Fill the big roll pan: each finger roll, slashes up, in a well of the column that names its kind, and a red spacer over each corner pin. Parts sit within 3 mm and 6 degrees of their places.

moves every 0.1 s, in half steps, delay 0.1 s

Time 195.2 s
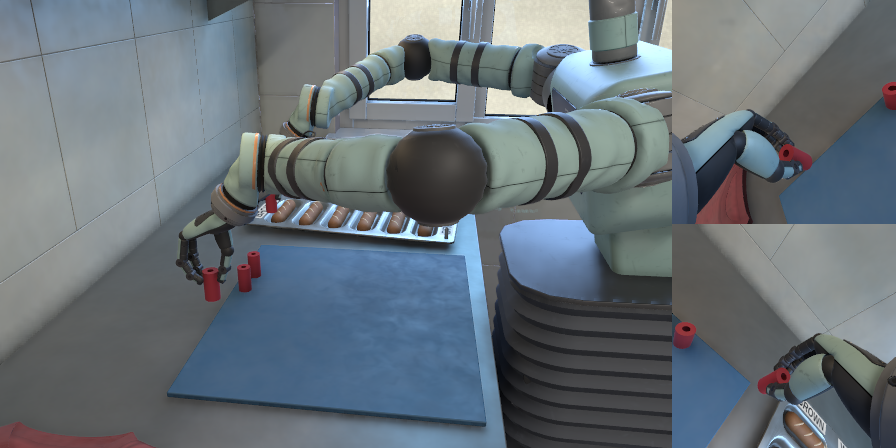C523 R464596522500600500401500516017t513524605i518552606m503553605e541535569 L451596436500600500599500483017t512478605i518448606m504449605e522539375

hold
B500498497
B501491487
L504496502 B503482473
B504472459
B504464447
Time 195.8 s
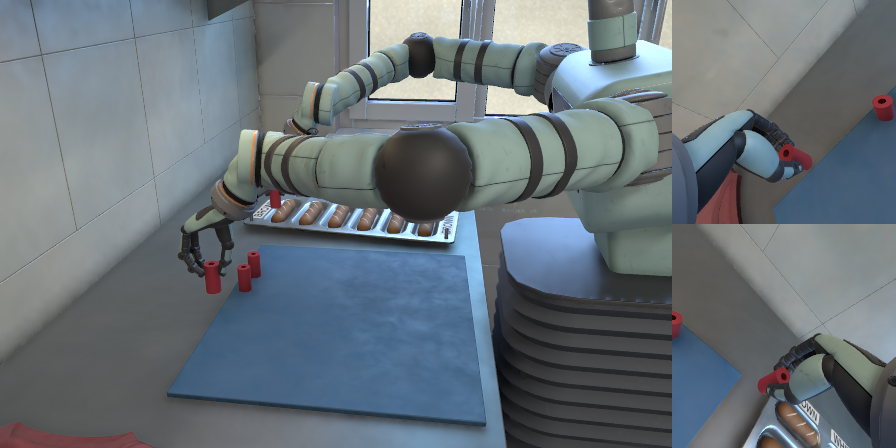C523 R466595531500600501402500520017t513524605i518552606m503553605e546535576 L449596446500600501598500479017t512478605i518448606m504449605e518538383

B504458438
B505454432
B505451429
B504451428
B504454431
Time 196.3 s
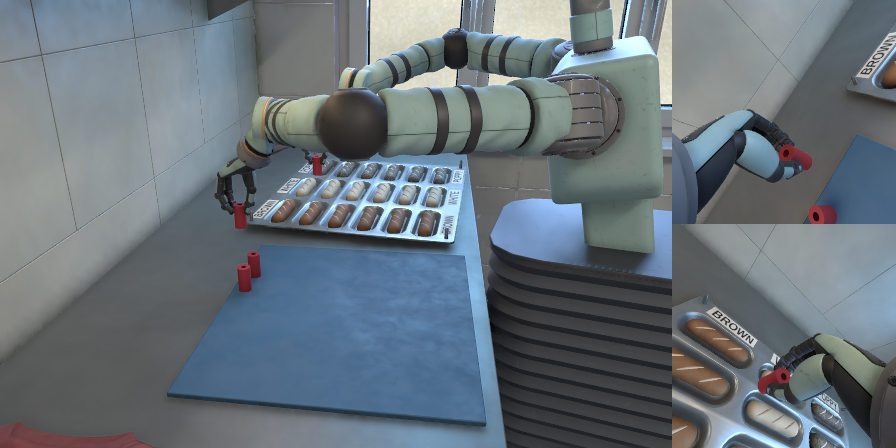C523 R489596590500600500410500543017t513524605i518552606m503553605e576535614 L452596511500600500590500456017t512478605i518448606m504449605e504538433

Lt500495499m500500501 B504458437
B504463445
B503470456
B503479469
Rt501505499 B502489484
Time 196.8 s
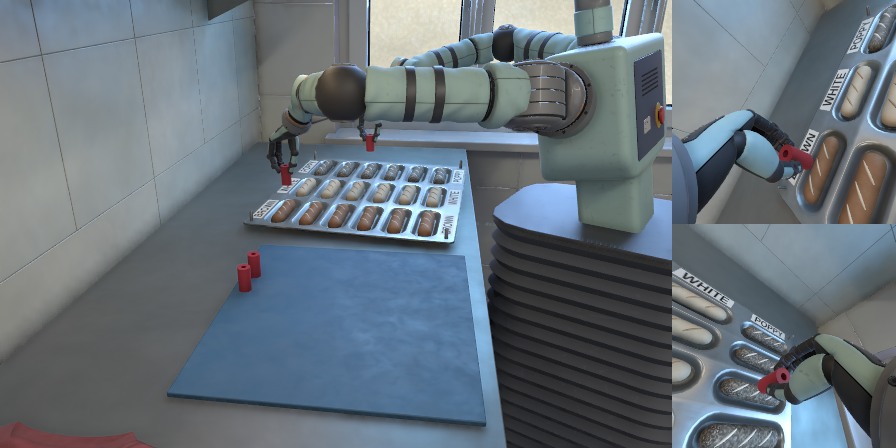C523 R523596639500600499422500562017t513524605i518552606m503553605e613535641 L469596570500600500578500437017t512478604i518448606m504449606e502538481

hold
hold
hold
hold
hold
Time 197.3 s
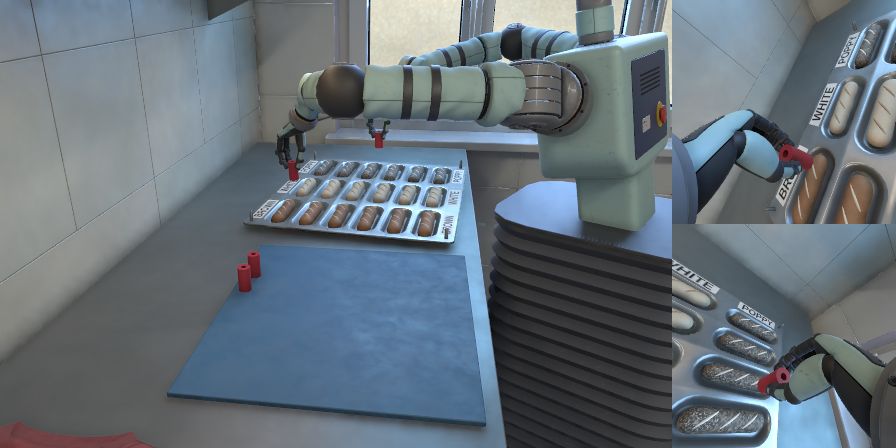C523 R527596643500600500423500564017t513524605i518552606m503553605e617535644 L471596576501600500576500435017t512478604i518448606m504449606e502538488

R524498502500496500500 L497496494500496500500
R544496498500490500500 L486496481500490500500
R568494498500482500500 L477496470500482500500
R588496500500478500500 L469496461500476500500
R596498501500476500500 L468496459500476502500
